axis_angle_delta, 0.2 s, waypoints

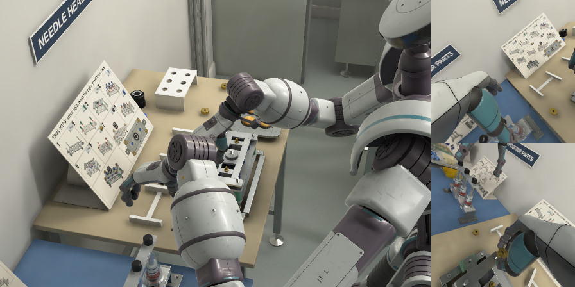R 556 -29 160, 1 0 -100, 81 59 1, 20, tips 21 36 153, 34 77 155, 9 76 154. L 577 253 264, 0 1 -100, -100 7 0, 119, tips 22 14 152, 30 -130 153, 6 -130 155. Base. Camera 41 1201 1349, 28 -72 -64, -94 -35 -3

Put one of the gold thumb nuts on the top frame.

right position: 0.0 0.0 -0.4; rotation: 0.42 -0.02 -0.91 0.3; gripper: 0.5; thumb: 0.2 1.4 -0.4; index: -0.1 -0.8 -0.2; middle: 0.0 -0.4 -0.2
left position: 0.0 0.0 0.0; thumb: 0.0 0.0 0.0; index: 0.0 0.0 0.1; middle: 0.0 -0.1 0.0
base: 0.0 0.0 0.0
